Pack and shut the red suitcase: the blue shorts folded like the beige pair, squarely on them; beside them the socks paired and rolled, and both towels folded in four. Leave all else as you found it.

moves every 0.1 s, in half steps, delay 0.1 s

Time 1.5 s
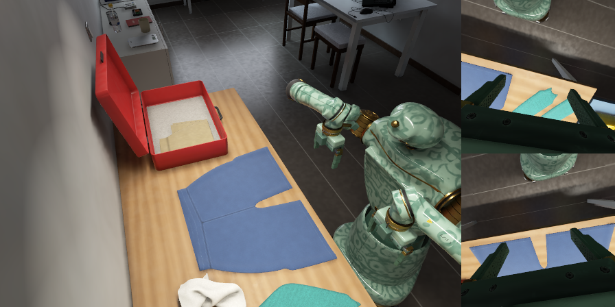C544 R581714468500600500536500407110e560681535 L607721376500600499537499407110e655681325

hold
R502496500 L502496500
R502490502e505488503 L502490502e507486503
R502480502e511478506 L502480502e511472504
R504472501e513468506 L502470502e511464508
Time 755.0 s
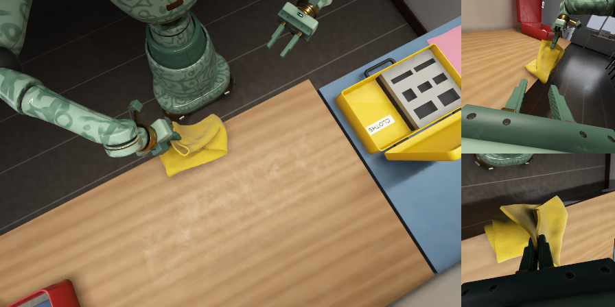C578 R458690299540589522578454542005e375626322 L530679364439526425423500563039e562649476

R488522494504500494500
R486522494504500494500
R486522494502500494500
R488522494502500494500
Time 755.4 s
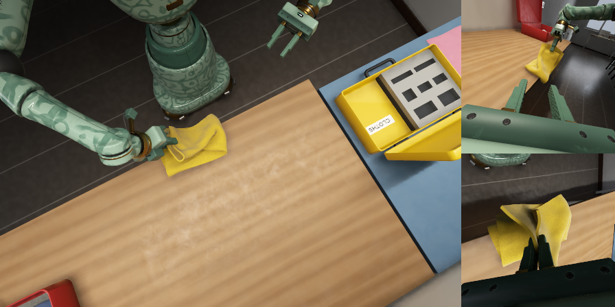C578 R455695297544586525576449541005e373630323 L530679364439526425423500563039e562649476

R488522496504500494500
R488522494504500494500
R486522494504500494500
R488520494502500494500
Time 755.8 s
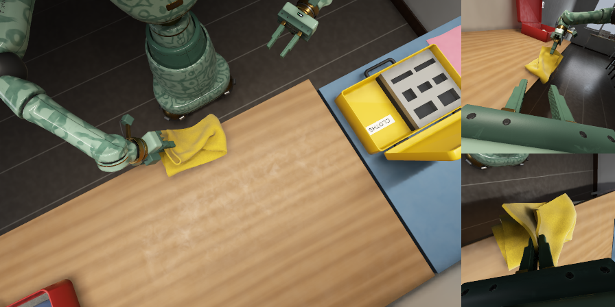C578 R453700296548584527573445540005e372633324 L530679364439526425423500563039e562649476

R492512498
R496502500500500498500
R500498500
hold
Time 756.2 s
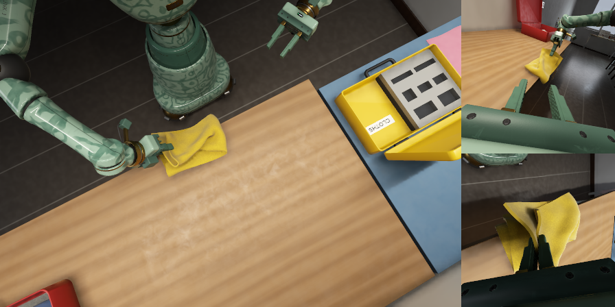C578 R451703295550582527572443540005e371635325 L530679364439526425423500563039e562649476

hold
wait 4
R492500496502510496500
R484500492502518494500
R480500490502520494500
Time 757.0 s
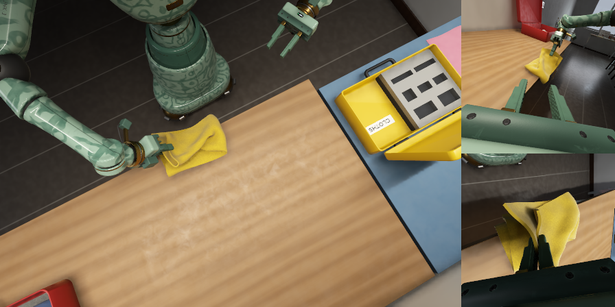C578 R450703294551582526573442537005e370635325 L531679364439526425423500563039e562649476

R482502488502520494500
R484502488502522494500
R482500488502522494500
R480500490502522494500e472490508
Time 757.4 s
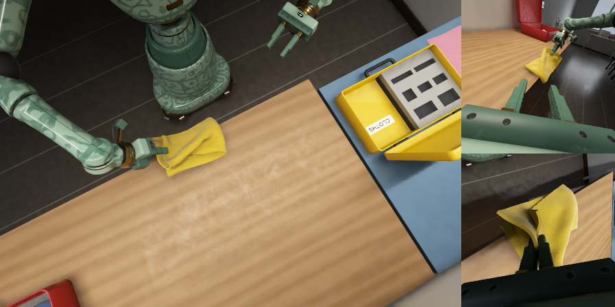C578 R447704292558579519575439525005e364636327 L530679364439526425423500563039e562649476

R482500490502520494500e476492508
R490500492502514496500
R496500498
hold
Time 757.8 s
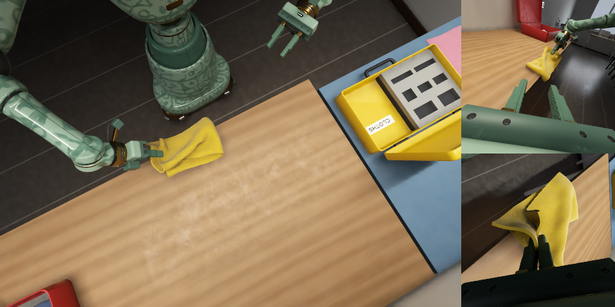C578 R443704289563577512575436514005e360635329 L530679364439526425423500563039e562649476

hold
hold
R506480504500498504500
R514464506498496508500
R516456508498494510500
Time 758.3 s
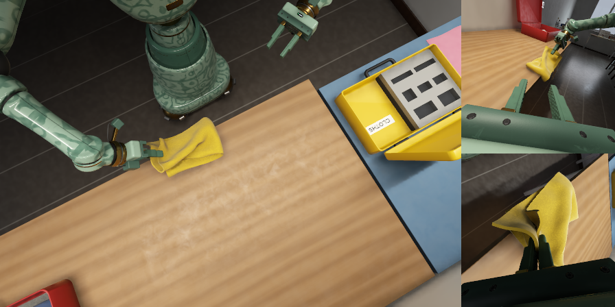C578 R444702289563577512576436515005e359634329 L530679364439526425423500563039e562649476

R516458510498494510500
R516456508498494510500
R516456506498494510500
R516456506498494510500
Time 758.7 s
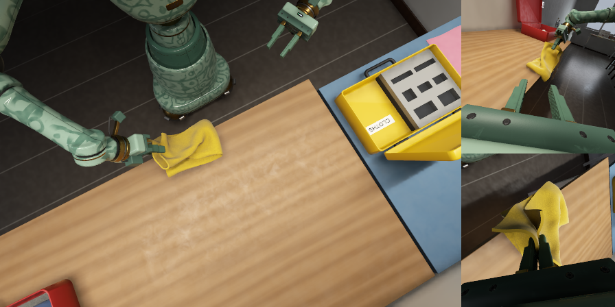C578 R447693291556582513579442519005e361629327 L530679364439526425423500563039e562649476

R516458508498494510500
R518456508498494510500
R518456508498496510500
R522462508498496510500
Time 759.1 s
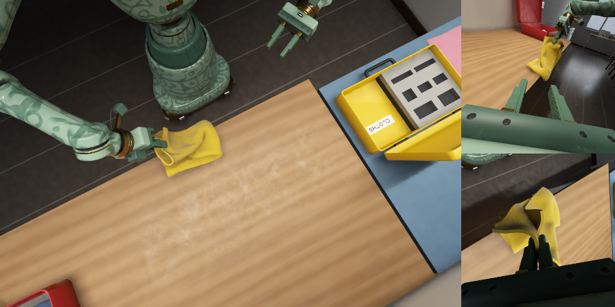C578 R451684293550585514582448523005e364624325 L530679364439526425423500563039e562649476

R528468512496496512500
R532470514494496514500
R532470516494496514500
R530470514496496514500
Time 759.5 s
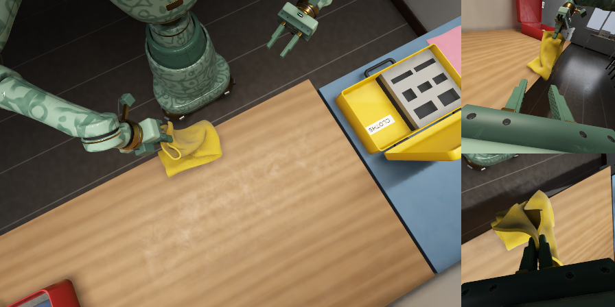C578 R457676295542590513586456527005e370619323 L530679364439526425423500563039e562649476

R530470514496494514500
R530470514494494514500e544466492
R532470514494496514500
R532468514496496514500
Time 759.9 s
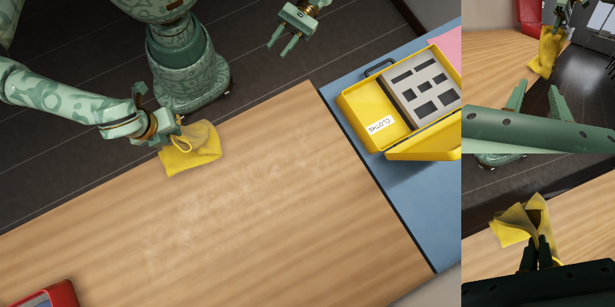C578 R464670299533594511588465531005e379613321 L530679364439526425423500563039e562649476

R532470514496496514500
R534478516494498514500
R536488518494498514500
R538492518494498514500
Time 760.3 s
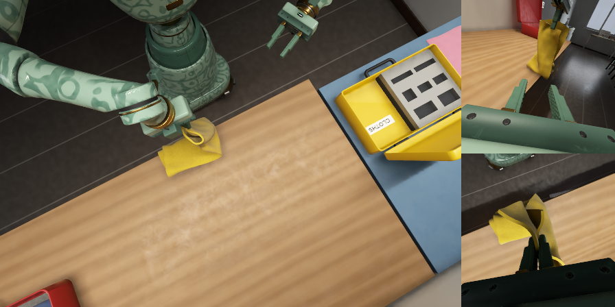C578 R471665302523597509591476534005e390607320 L530679364439526425423500563039e562649476

R540494518494498514500
R540492520494498512500
R538492520494498512500
R538492518494498514500
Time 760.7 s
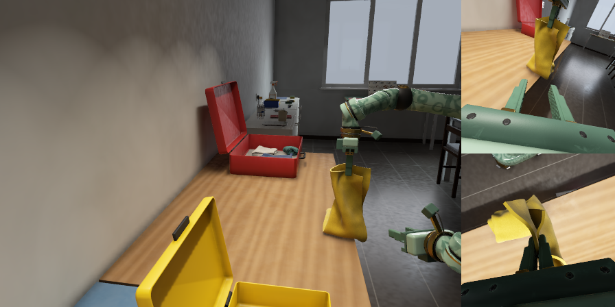C515 R599602546496599487469486406005e660543596 L612618470481526595598500519039e678588374

R490492459515498496500
R489492458513498497500
R491492461513498497500
R495494475509498498500
